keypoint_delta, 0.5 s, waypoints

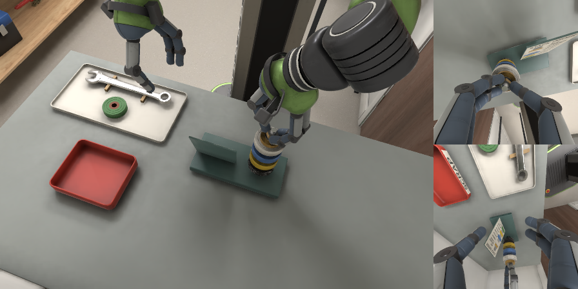R -82 413 418, 26 96 -14, 48 0 88, 66, tips 0 -42 145, 12 41 147, -12 41 147. L 123 433 302, 1 100 -1, -76 2 65, 9, tips 0 15 143, 12 -11 145, -12 -12 145. Base. Camera 596, 5 85 53, 100 -5 0

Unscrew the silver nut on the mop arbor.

R500500500t500500500i500500500m500500500 L501500497503499474491500536t500491497i500504498m500507498 B500500500
